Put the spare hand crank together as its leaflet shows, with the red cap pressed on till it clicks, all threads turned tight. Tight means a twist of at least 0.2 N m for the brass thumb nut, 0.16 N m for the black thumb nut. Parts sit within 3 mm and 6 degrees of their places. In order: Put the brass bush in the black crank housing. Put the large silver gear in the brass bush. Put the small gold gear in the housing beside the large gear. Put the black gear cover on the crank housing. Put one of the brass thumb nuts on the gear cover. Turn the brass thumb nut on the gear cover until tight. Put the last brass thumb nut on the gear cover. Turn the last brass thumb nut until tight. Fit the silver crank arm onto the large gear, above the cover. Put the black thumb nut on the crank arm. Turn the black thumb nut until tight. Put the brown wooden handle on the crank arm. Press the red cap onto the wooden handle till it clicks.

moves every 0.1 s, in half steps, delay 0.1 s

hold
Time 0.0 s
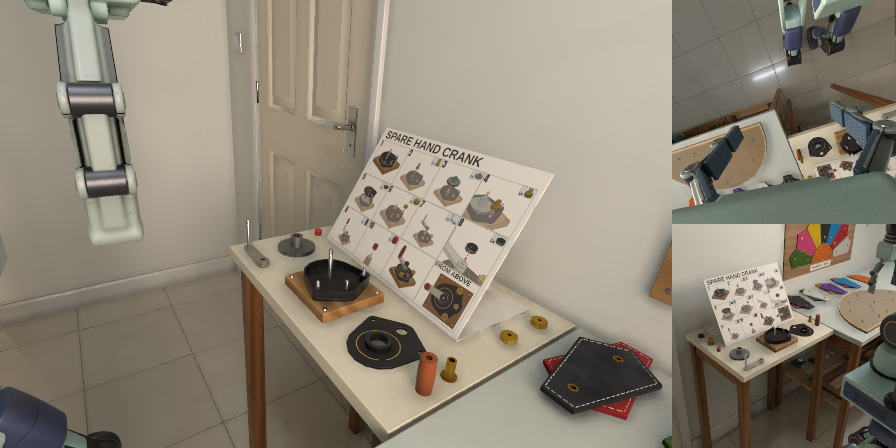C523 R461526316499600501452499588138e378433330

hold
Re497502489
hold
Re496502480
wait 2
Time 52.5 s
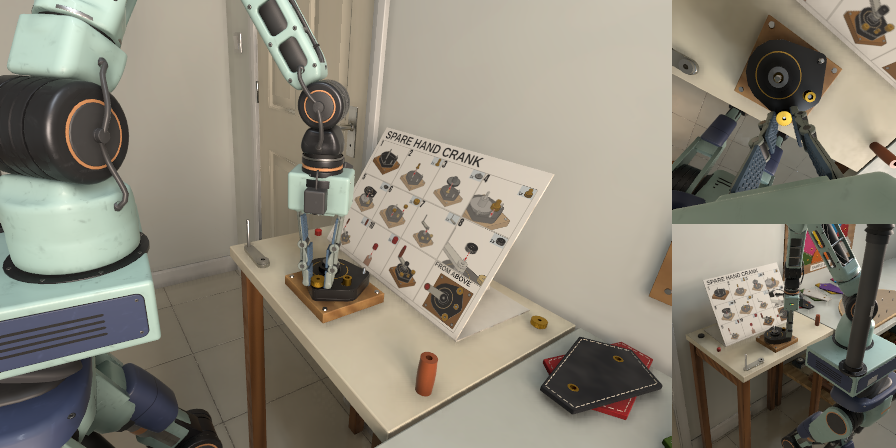C523 R496587398499600500592501460024e443448403

R500500500499618498500e469528549
R500500500499620498500
R500500500499592498500
R500500500499544498500
hold
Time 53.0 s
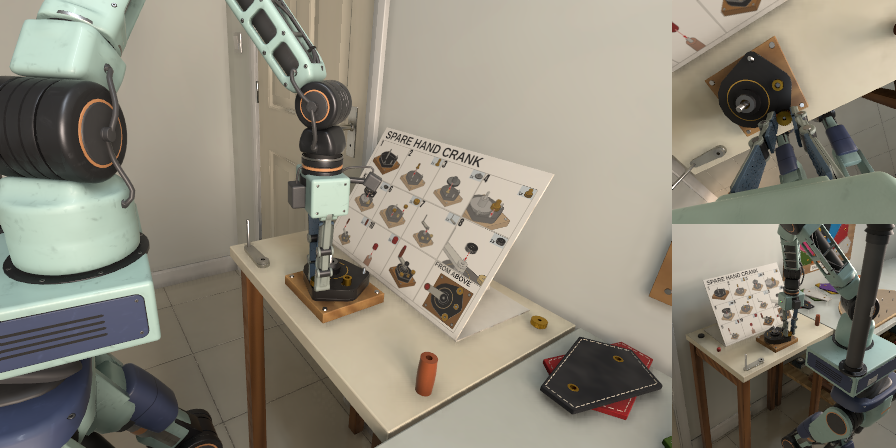C523 R496587398500600500529500404024e437454413

R500500500500500500500
hold
hold
R500500500500500500511
hold
hold
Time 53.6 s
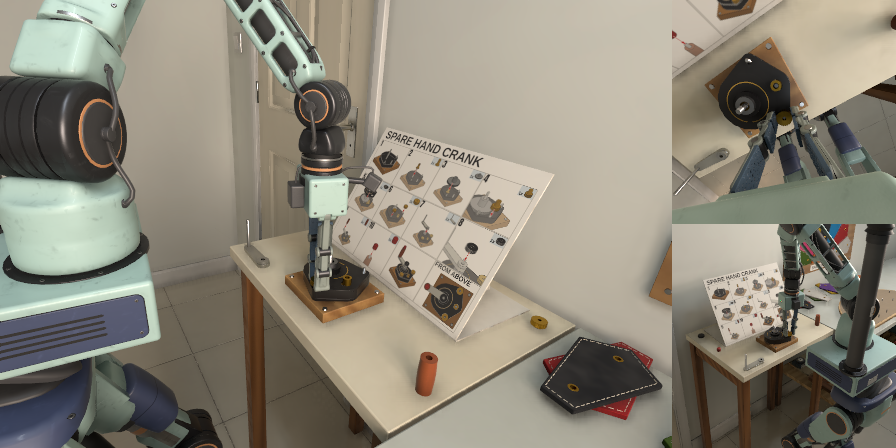C523 R496587398500600500529500404035e437454413

hold
R500500500498474501500
R500500500498426501500
R500500500500392500500
R500498500500382500500
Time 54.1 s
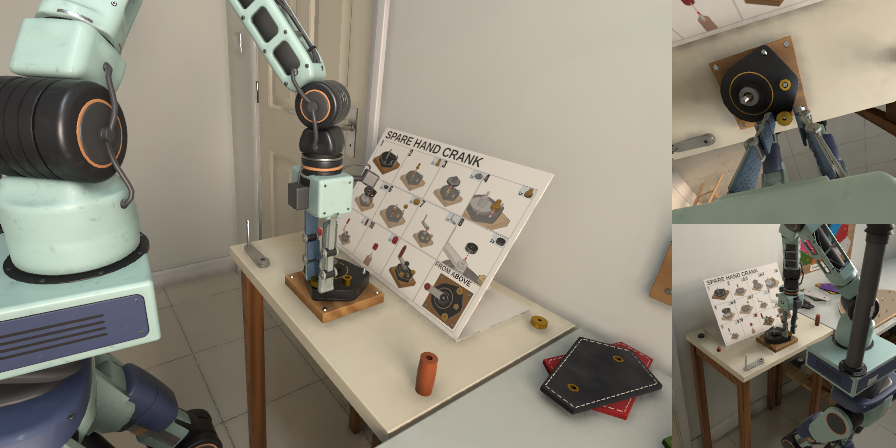C523 R496587398500600500569500427035e440450408

R500498500498378501500
R500500500498382501500
R500500500500380500500e523484464
R500500500500380500500
R500500500498384501500
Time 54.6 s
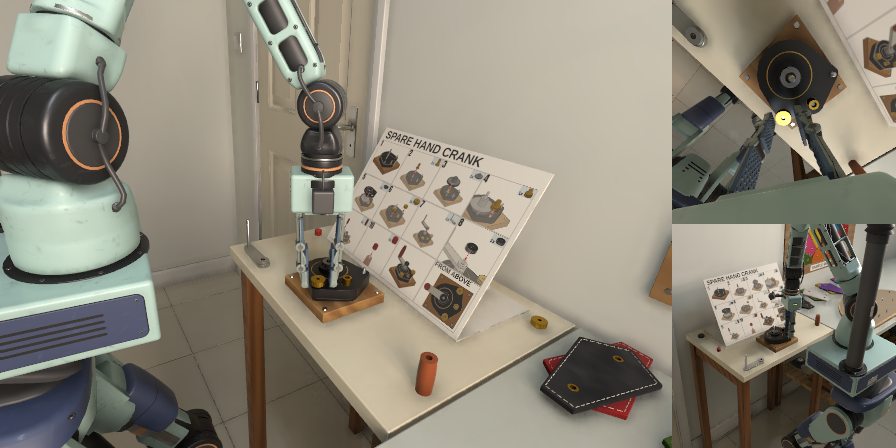C523 R496587398500600500595499531035e446444397

R500500500498380501500
R500500500499382502500
R500500500500382500500
R500500500500380500500
R499500498498380501500
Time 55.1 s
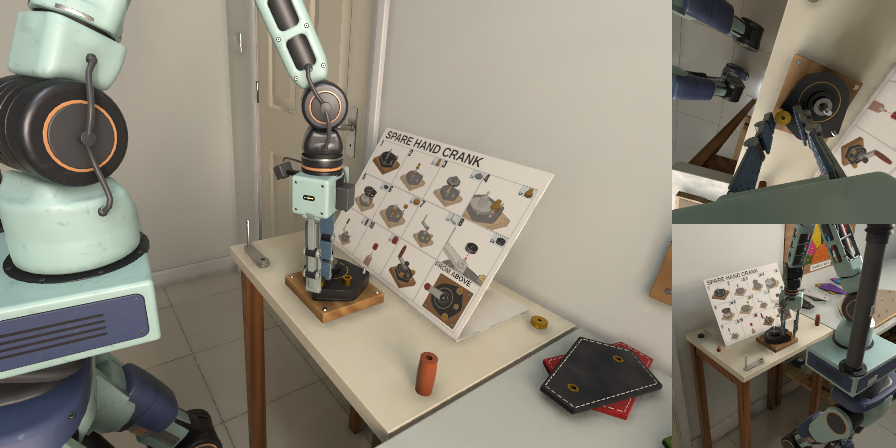C523 R496587398500600500512500599035e451442387

R500500500498382501500
R500500500500382500500
R500500500501382502500
R500500500498382501500e511500480
R500500500498380501500
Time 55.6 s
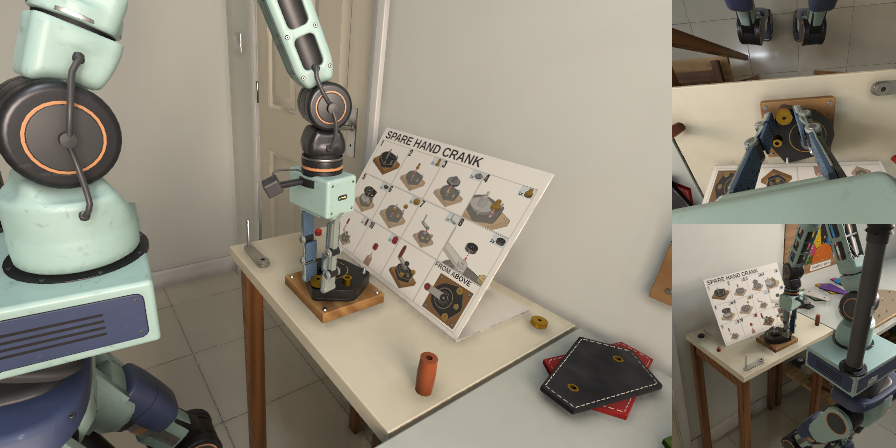C523 R496587397500600500416500555035e456441380

R498500501500380500500
R502500499500380500500
R500500500500378500500
R500500500500380500500
R500500500500382500500
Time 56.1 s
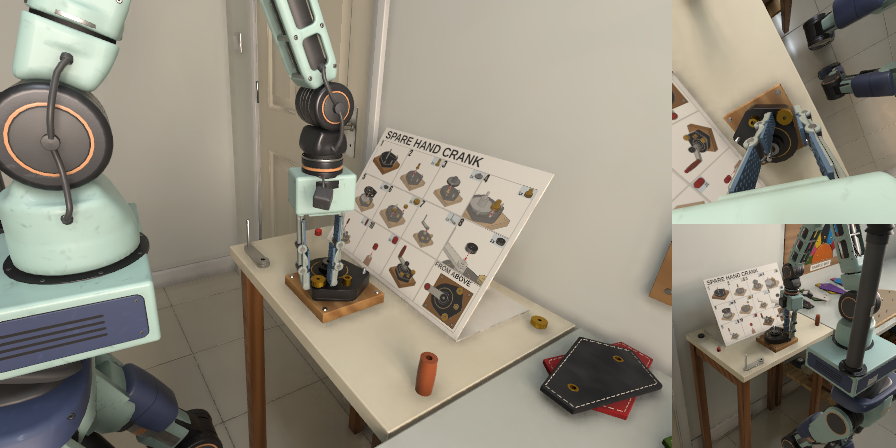C523 R496587397500600500414500448035e459441373

R500500500498380501500
R500500500498380501500e509502483
R500500500500382500500
R498500501500380500500
R499500498500408500479
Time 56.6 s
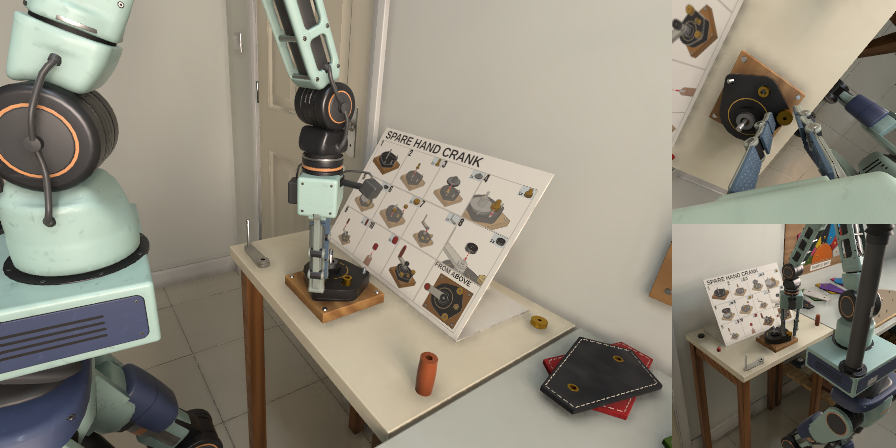C523 R496587397500600500511500401035e463441367

R500500500500458500500
hold
R500500500500500500500
hold
hold
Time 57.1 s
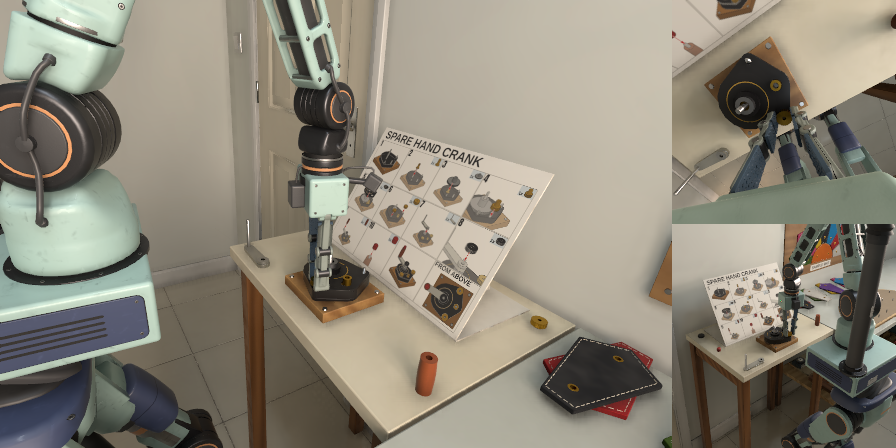C523 R496587397500600500529500404024e463442366

R500500500502528499500
R500500500502574499500
R500500500500608500500
R501500502500620500500
R501500502502620499500
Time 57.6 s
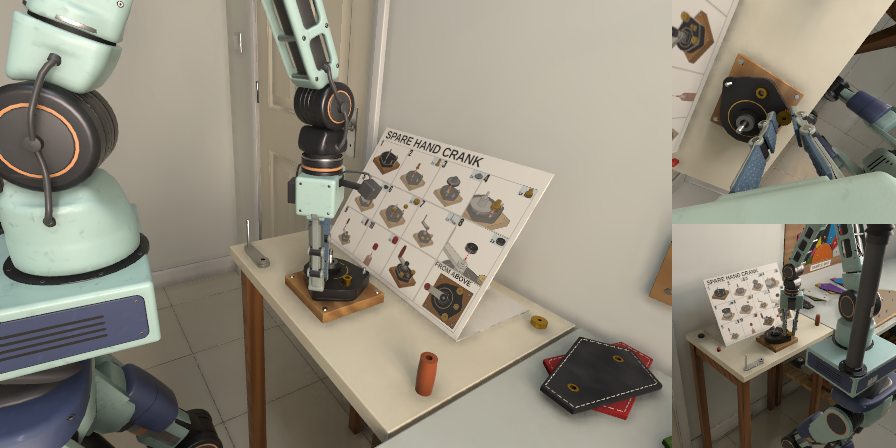C523 R496587397500600499461500408024e461441370

R501500502502620499500
R501500502502620499500
R501500502502618499500e486498529
R501500502502618499500
R501500502500618500500
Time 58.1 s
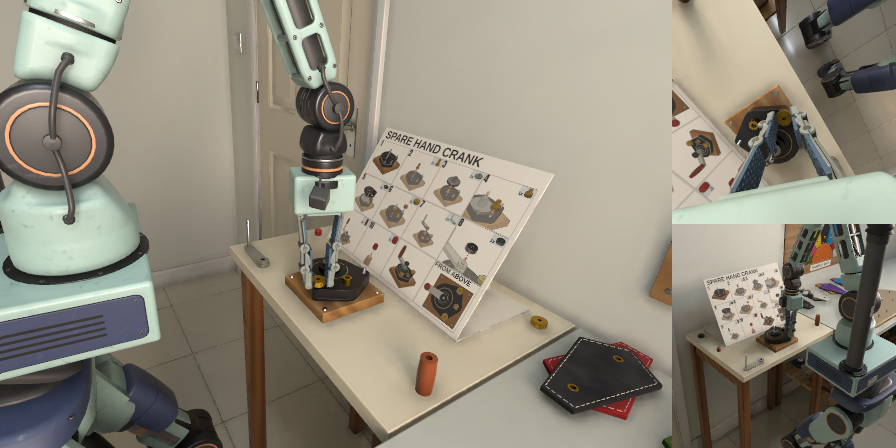C523 R496587397500600500400500496024e458441377

R501500504500618500500
R503500503502618499500
R503500503501620498500
R503500503501618498500
R502500501502618499500
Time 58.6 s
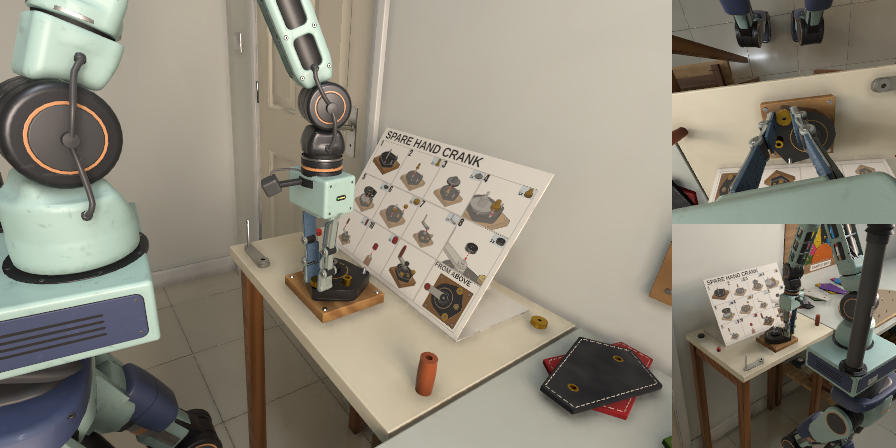C523 R495587397500600500453500588024e454441383

R502500501502618499500
R502500501502618499500
R502500501502622499500
R502500501501622498500e479510535
R502500501499618498500
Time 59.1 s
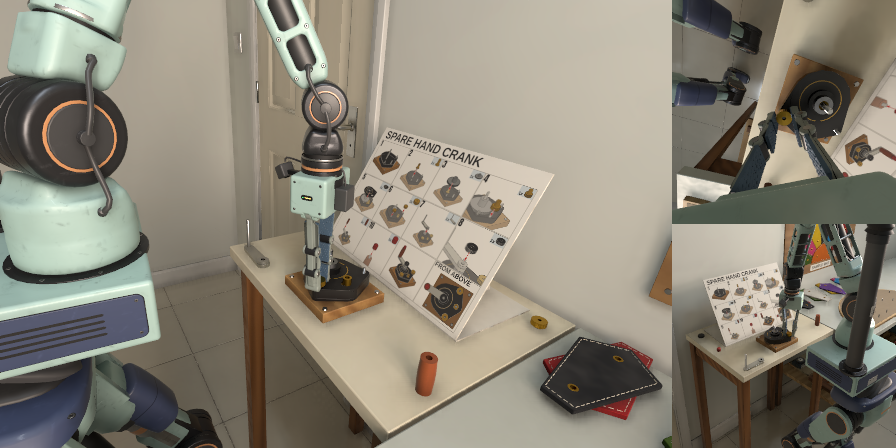C523 R495587398499600500559500581024e449443391

R502500501499620498500
R502500499501618498500
R502500499501618498500
R502500499499618498500
R502500499499620498500
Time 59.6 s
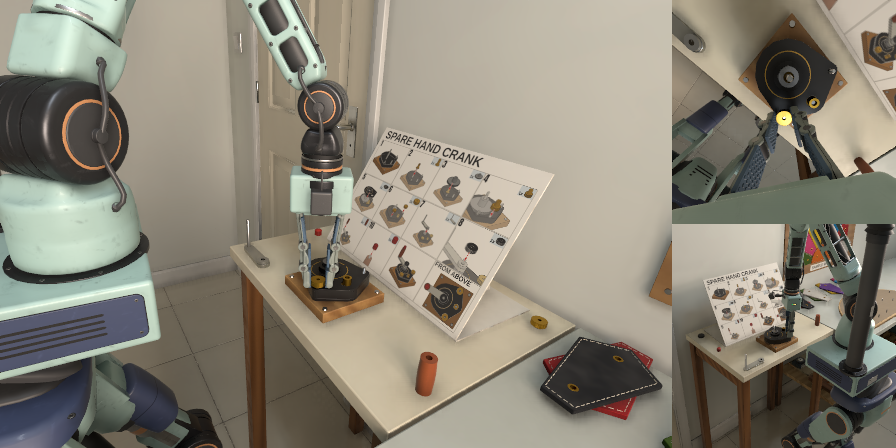C523 R496587398500600500598500482024e444447401

R502500499499618498500
R500500500499618498500
R500500500499618498500e469532551
R500500500499592498500
R500500500499544498500
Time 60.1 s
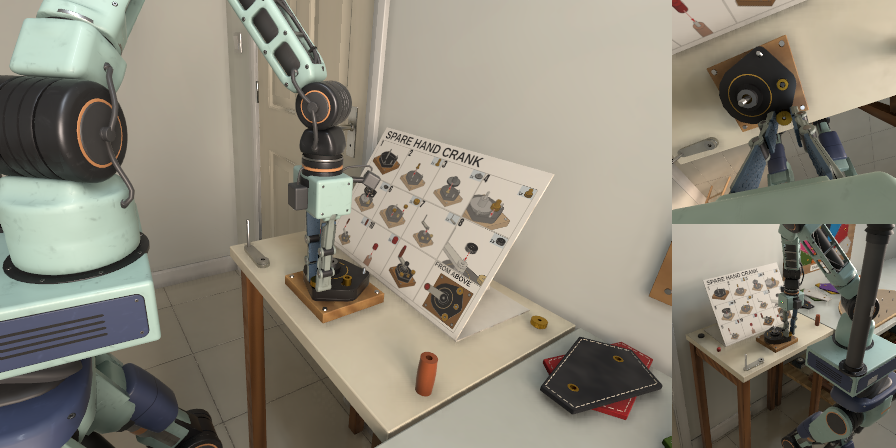C523 R496587398500600500533500406024e438454413

hold
hold
R500500500500498500511
hold
hold
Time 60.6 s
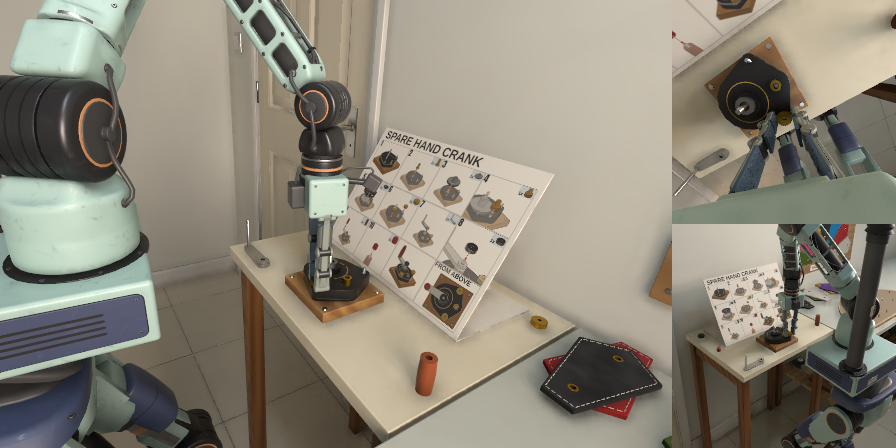C523 R496587398500600500529500404035e437454413

hold
R500500500500492500500
R500500500500452500500
R500500500498406501500
R499500498498386501500
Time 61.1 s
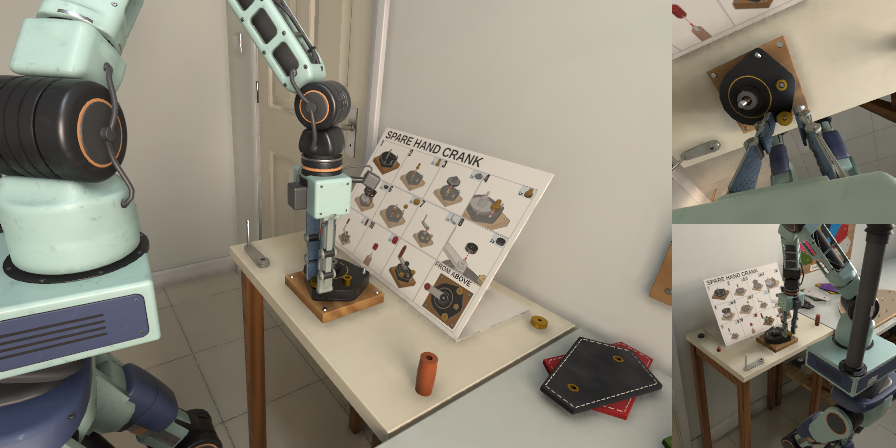C523 R496587398500600500561500421035e439451409

R500500500500380500500
R500500500500380500500
R500500500498378501500
R500500500498382501500e517486468
R500498500498382501500
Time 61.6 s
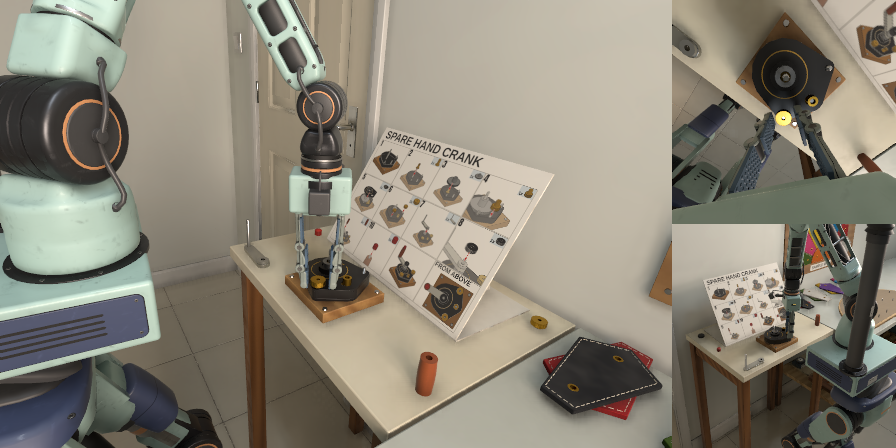C523 R496587398500600500598500521035e446445398

R500498500498382501500
R500500500501380502500
R500500500501380502500
R500500500500378500500
R500500500498380501500
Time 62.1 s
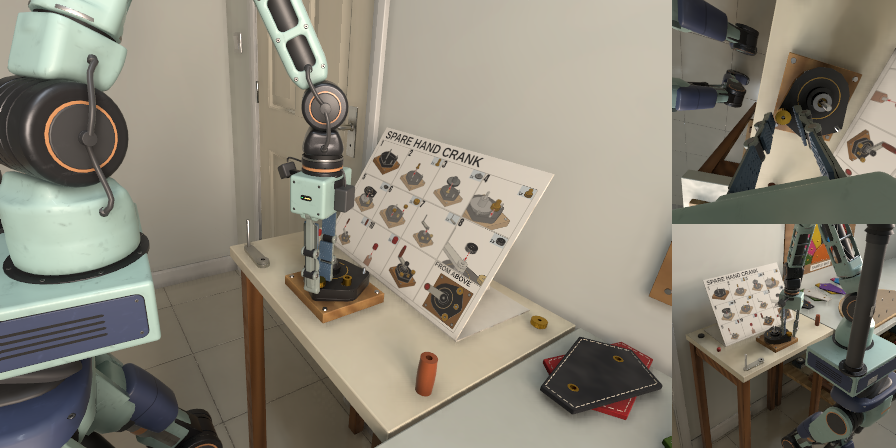C523 R496587398500600500523500597035e451442388

R500500500498384501500
R500500500500382500500
R500500500500380500500
R500500500498382501500
R500500500498380501500e511498482
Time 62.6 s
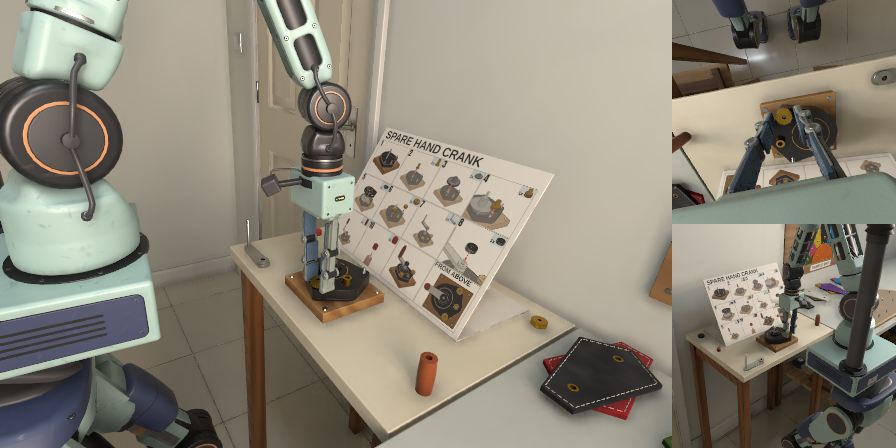C523 R496587398500600500423500563035e456441381

R500500500500382500500
R500500500500380500500
R500500500500380500500
R500500500500380500500
R500500500498380501500
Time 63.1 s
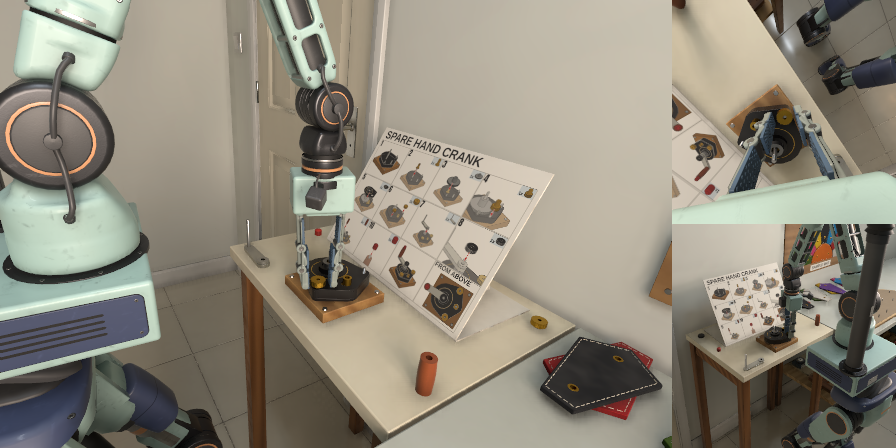C523 R496587397500600500409500458035e459441374

R500500500498380501500
R500500500500380500500
R500500500500380500500e510502478
R498500501500382500500
R498500501500388500479
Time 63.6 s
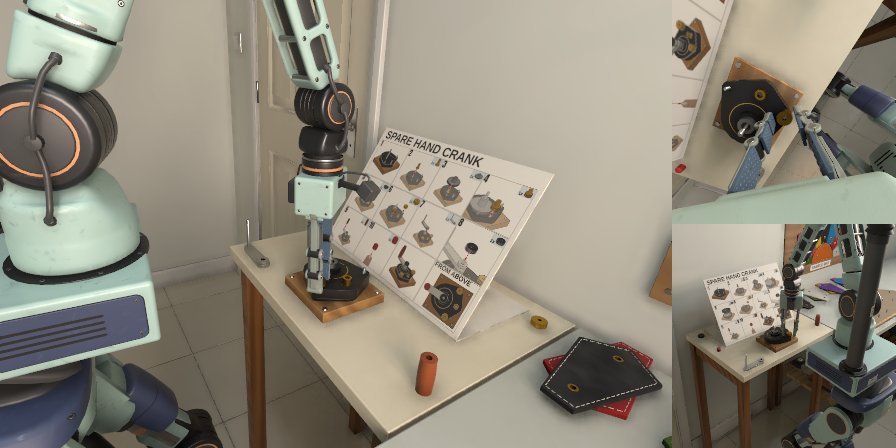C523 R496587398500600500498500400035e463441368

R499500498500430500500
hold
hold
hold
R500502500500500500500
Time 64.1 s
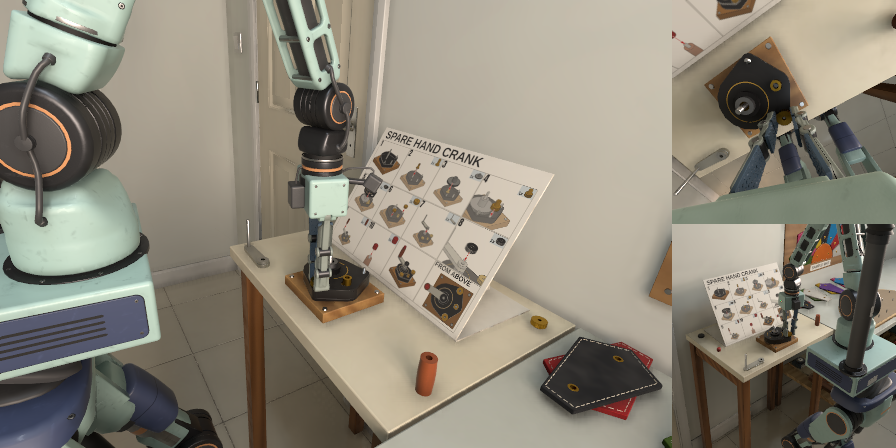C523 R496587397500600500529500404024e464441366

R500502500500508500500
R500502500500548500500
R500502500500590500500
R500502500500610500500
R501502502502612499500
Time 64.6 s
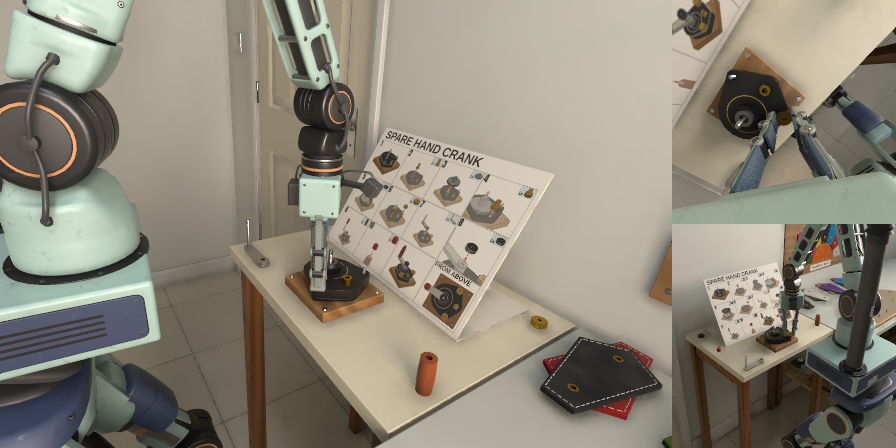C523 R496587397500600500475500403024e462441369

R501502502502614499500
R501502502502616499500
R501502502502616499500
R501502502502614499500
R501502502502614499500e486500529
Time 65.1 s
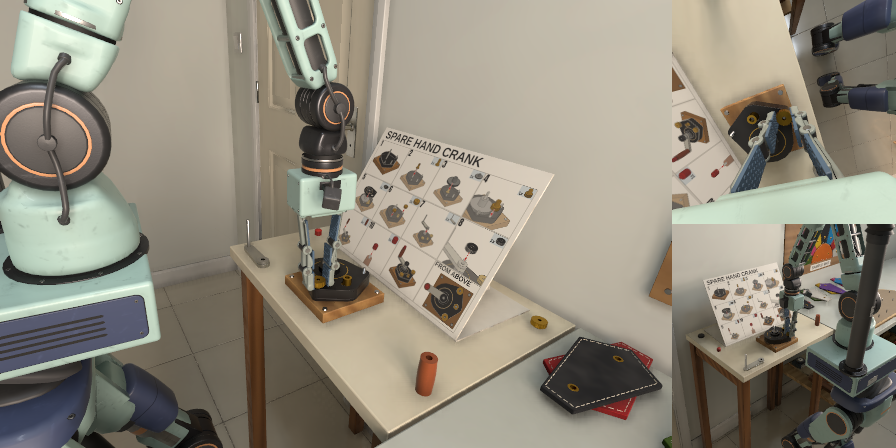C523 R496587397500600500404500473024e459441375

R501502504502616499500
R501502504500616500500
R503502503500614500500
R503502503502614499500
R503500503501616498500
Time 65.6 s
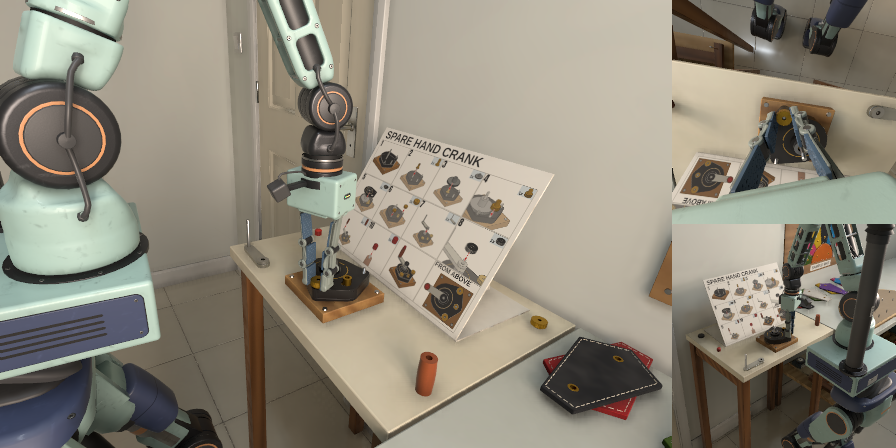C523 R495587397499600500429500571024e455441382

R503500503501616498500
R502500501502618499500
R502500501502614499500
R502500501501614498500
R504500501501614498500
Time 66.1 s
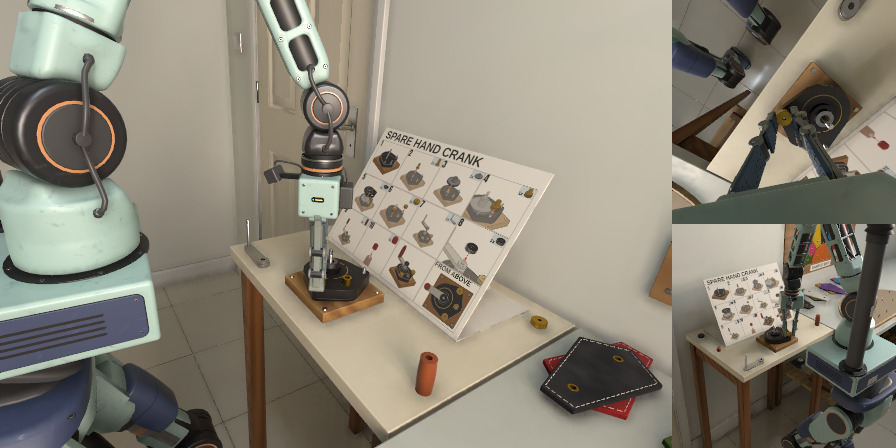C523 R495587397500600500527500596024e451442389

R504500501502614499500
R504500501502614499500e480512537
R502500499499614498500
R502500499499612498500
R502500499499610498500
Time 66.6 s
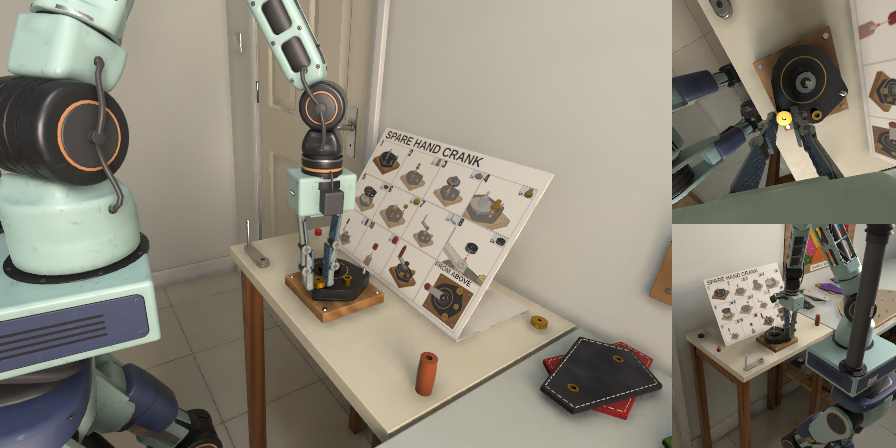C523 R495587398499600500597501523024e446445398

R502500499499614498500
R502500499499612498500
R502500499499614498500
R500500500499614498500
R500500500499614498500
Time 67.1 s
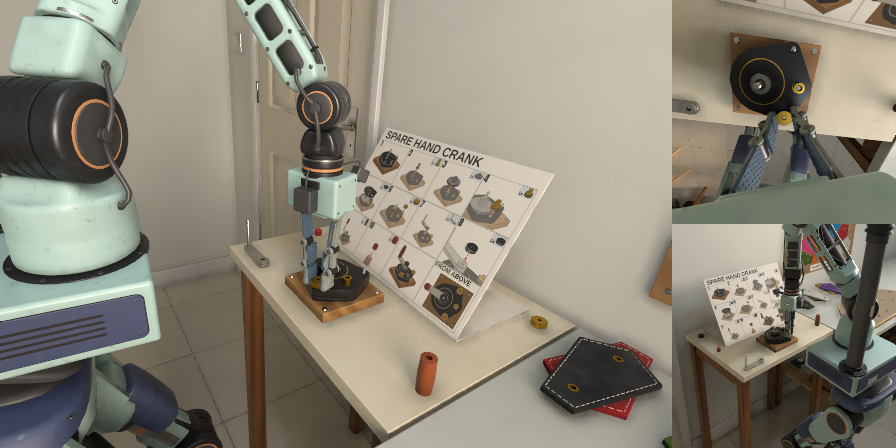C523 R496587398500600500568501427024e440451409

R500500500499606498500
R500500500500568500500
hold
R498500501500504500500
hold
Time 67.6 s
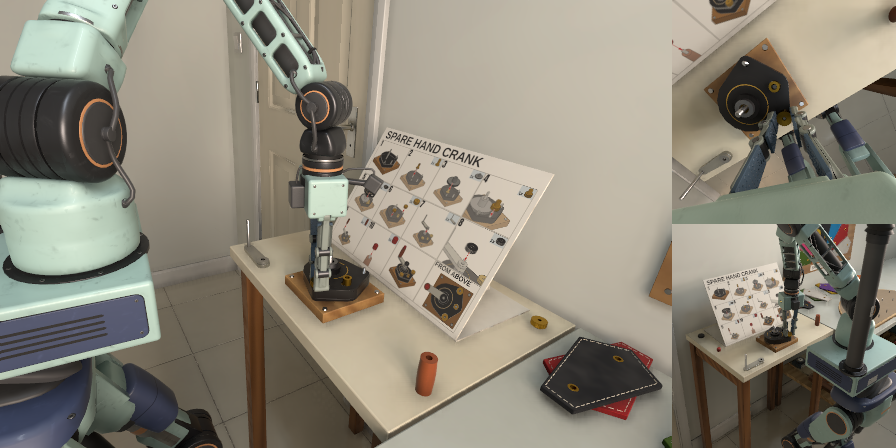C523 R496587398500600500524500403023e437455414

hold
R498500501500514500500
R498500501500526500500
R498500501500518500500
hold
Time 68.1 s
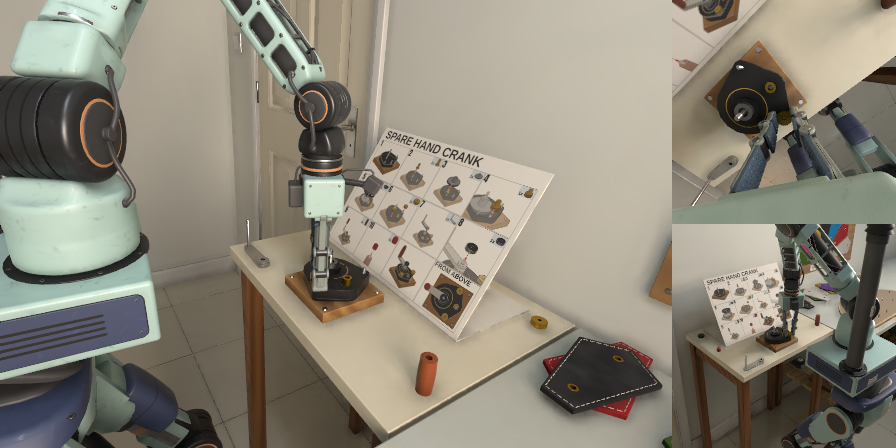C523 R496587398500600500512500401023e436455415

hold
R501500502500502500514
hold
hold
hold
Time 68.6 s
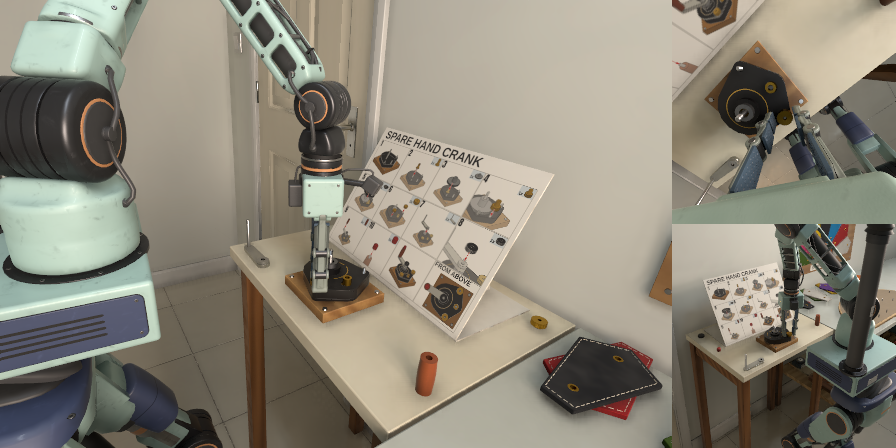C523 R496587398500600500511500401037e436456415

hold
hold
R510478497499486502500
R523458493499468504500
R544456485498440507500
R560468476496414507500
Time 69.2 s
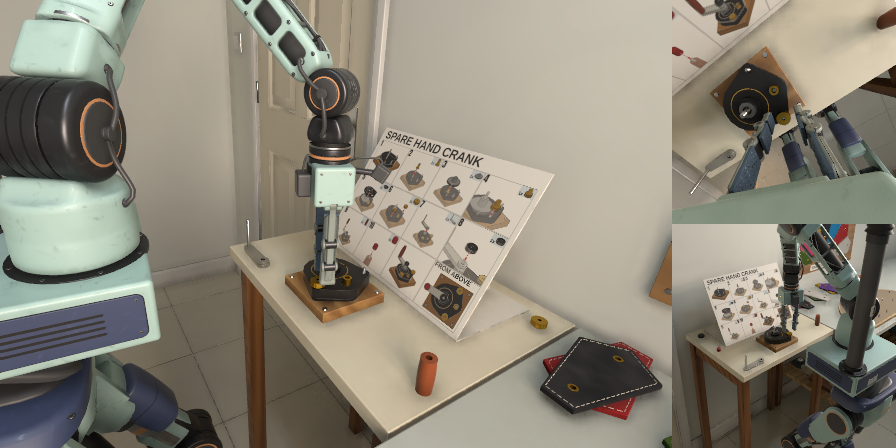C523 R501581396498600499535500406037e438453412

R569480465494402508500
R568490457492400509503e564506483
R571496450492398507500e560508484
R569500446490398503500
R568502442490398501500
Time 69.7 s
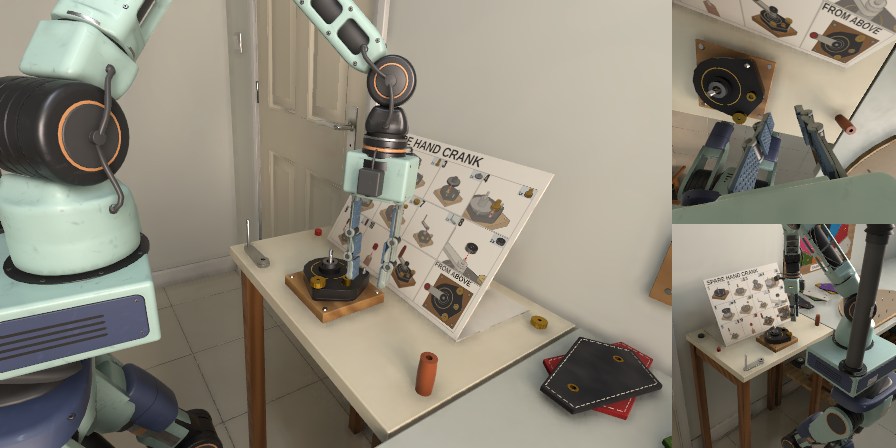C523 R519578385497599489596500473040e455453406

R570502440489396499500
R570502440489398497500
R570502441488398495503
R567502446490400495500
R571502450492398494500
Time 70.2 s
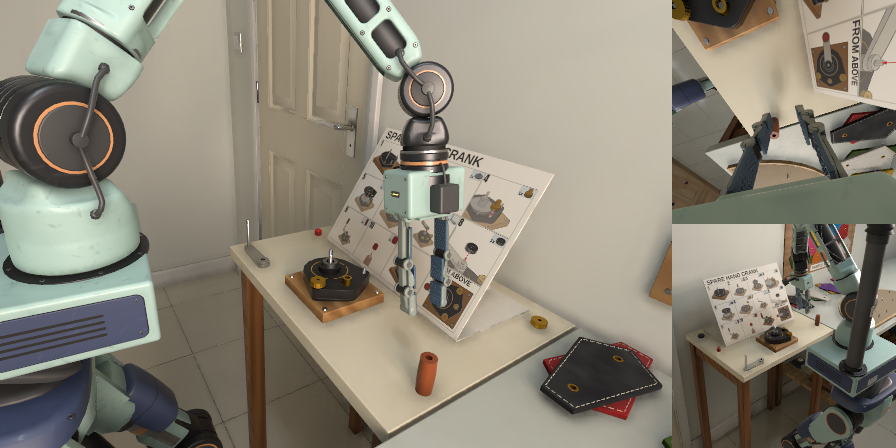C523 R539579369513598484577500564043e466451392

R569502459493402492500
R569502465495402491500
R566502476497404490500
R564500485499408490500
R566502497501408489500
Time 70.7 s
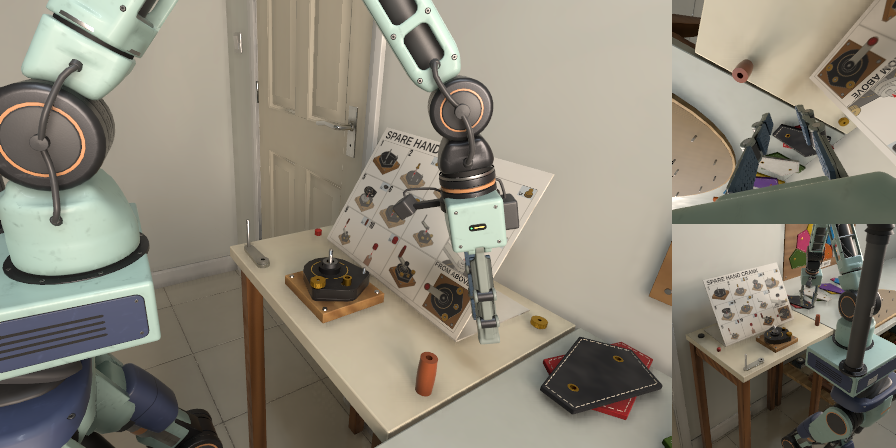C523 R557579361529596500498500600043e476449366

R569504507502406491500
R571506522504404493500
R577508540506400492500
R577512554508402493500e569582431
R573516568509408495500
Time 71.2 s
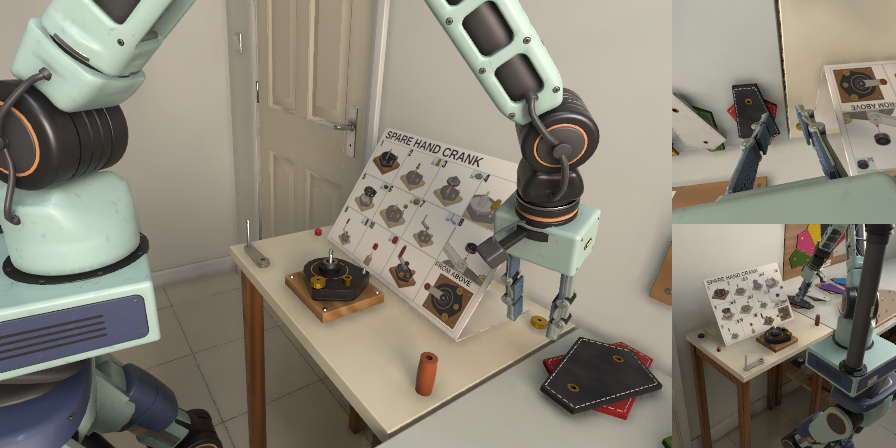C523 R577580369522593530420500560043e492463341

R567526578509416495500
R559534578507428496500
R545540568506444498500
R530544545504466499500
R517534522503484497500
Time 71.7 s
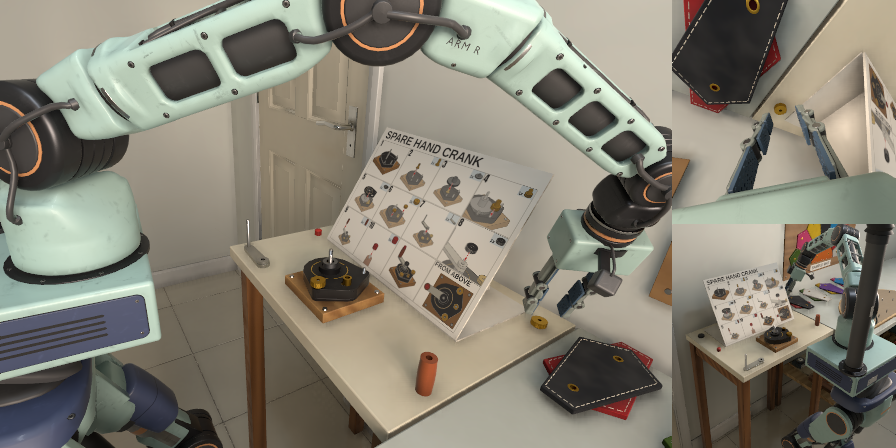C523 R591590386501590543400499505043e510493343

R507516508501494498500
hold
hold
R502500499
hold
